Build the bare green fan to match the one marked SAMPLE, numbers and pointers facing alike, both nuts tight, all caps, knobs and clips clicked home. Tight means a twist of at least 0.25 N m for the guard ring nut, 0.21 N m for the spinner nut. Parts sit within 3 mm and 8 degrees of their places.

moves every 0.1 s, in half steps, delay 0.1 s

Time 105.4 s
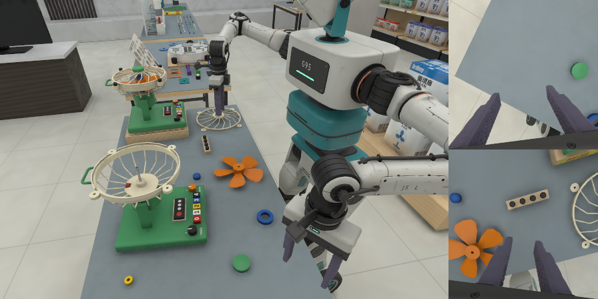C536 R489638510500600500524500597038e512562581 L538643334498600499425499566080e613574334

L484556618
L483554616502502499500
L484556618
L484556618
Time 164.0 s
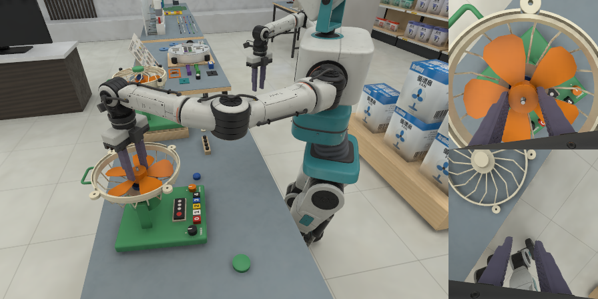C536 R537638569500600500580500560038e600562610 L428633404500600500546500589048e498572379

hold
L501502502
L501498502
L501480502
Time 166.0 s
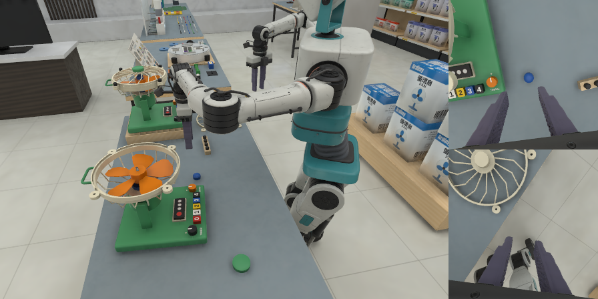C536 R537638569500600500580500560038e600563610 L462648456500600499488501599052e493578389

L505622511503476500500
L504602505501482502500
L502578503501488502500
L501542502501492502500
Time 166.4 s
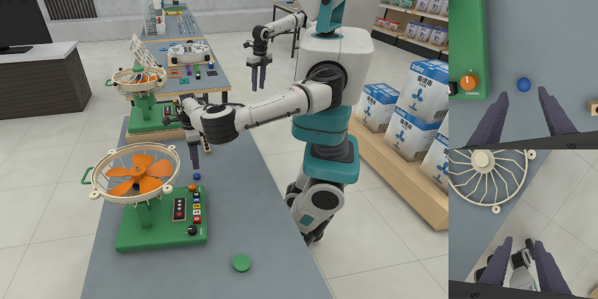C536 R537638569500600500580500560038e600562610 L464670459500600499473501596052e493585392

hold
hold
hold
L500520500
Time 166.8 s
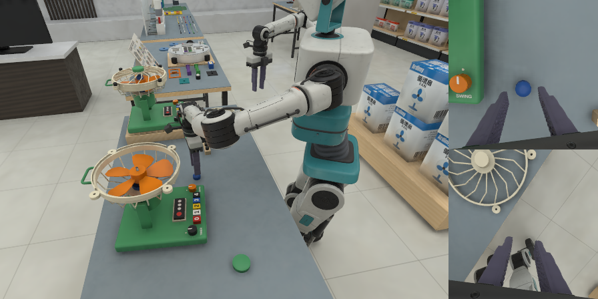C536 R537638569500600500580500560038e600562610 L464676459500600500470500595052e493588392

L500542500
L500552500
L500546500
L500528500
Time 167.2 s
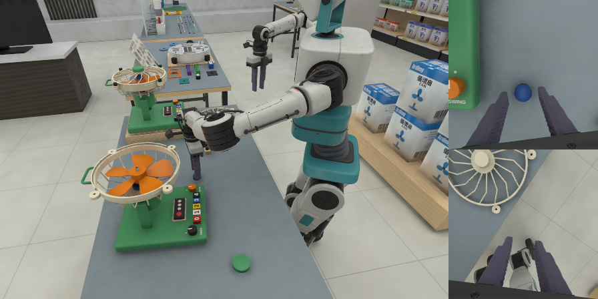C536 R537638569500600500580500560038e600562610 L464685459500600500470500595052e493592394

hold
hold
L500500500500500500460
L500500500500500500460
L500500500500500500460
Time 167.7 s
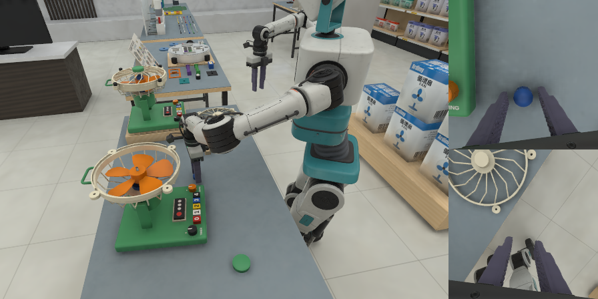C536 R537638569500600500580500560038e600562610 L464687459500600500470500595052e493593395

hold
L500500500500500500467
hold
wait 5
L500476500
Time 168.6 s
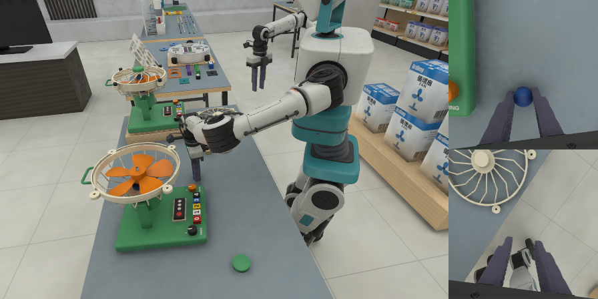C536 R537638569500600500580500560038e600562610 L464687459500600500470500595031e493593395

L500450500e497472490
L498420497500488500500e497458485
L494402492499474498500e500456480
L493388490500458497500e503456478
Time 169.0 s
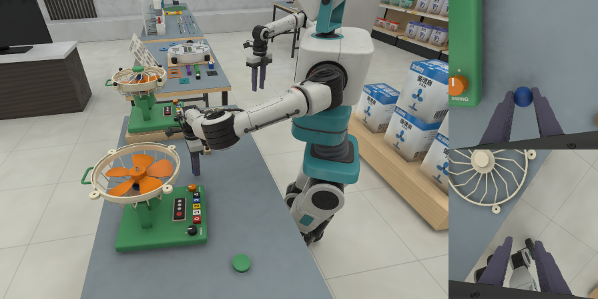C536 R537638569500600500580500560038e600562610 L464674458499600500464500593031e493585391

L492384486499446498500e503450480
L489382481499440498500
L485384476499438498500
L478388467499436498500
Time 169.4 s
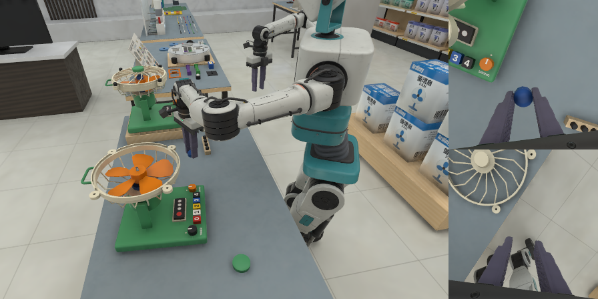C536 R537638569500600500580500560038e600563610 L461648455500600500429500571031e494575387

L472392458500436500500
L470392455500438500500
L468398449500438500500e511458487
L458420436497438500500e512466486
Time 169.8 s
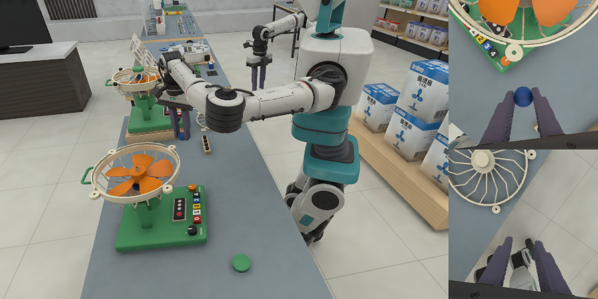C536 R537638569500600500580500560038e600563610 L456627447500600501406500535031e496569384

L447448420497438500500e513482483
L437476407500438500500e513494481
L434496400500438500500e509496486
L435506397498438501500
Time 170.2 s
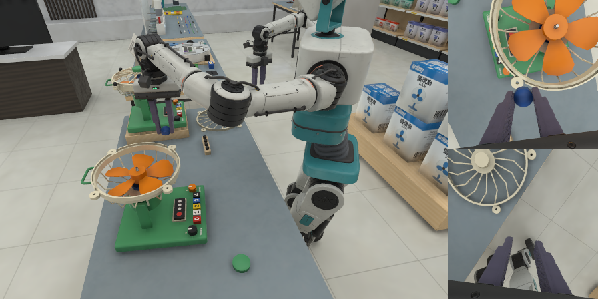C536 R537638569500600500580500560038e600563610 L443614427501600501402501482031e499564380

L435508401497440502500
L442518414497454502500
L454528430497470502500
L472532461498484501500
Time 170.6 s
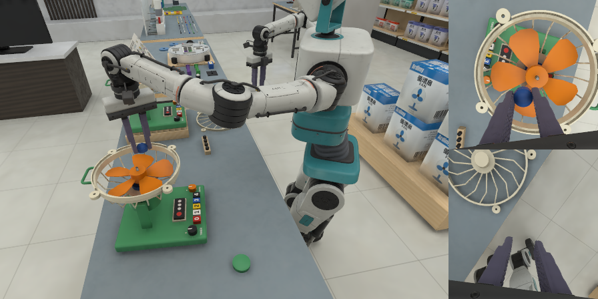C536 R537638569500600500580500560038e600563610 L430617407501600501416501445031e498565381

L489530488
L497518500
hold
hold
